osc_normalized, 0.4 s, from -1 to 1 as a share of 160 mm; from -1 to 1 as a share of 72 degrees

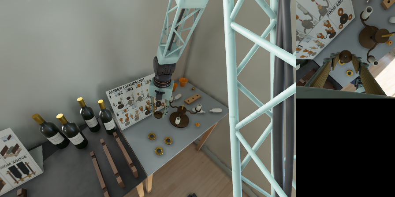R 566 312 165, -1 1 -100, 0 -100 -1, 56. Base. Camera 59 233 780, 69 20 -69, 28 -96 0

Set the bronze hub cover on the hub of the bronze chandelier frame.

[0.336, -0.452, 0.217, 0.000, 0.000, 0.000, 0.38, 0.000, 0.000, 0.000]
